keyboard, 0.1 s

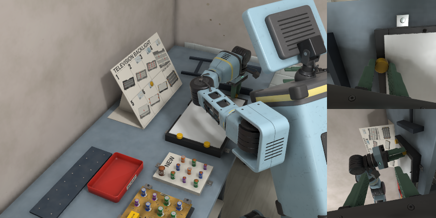R 576 867 1467, -99 8 14, 8 100 -3, 50. L 350 971 1465, 0 100 1, -67 0 -74, 24. Base. Camera 1025, 0 59 81, 100 -1 0

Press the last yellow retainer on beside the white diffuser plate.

L> f5 x24
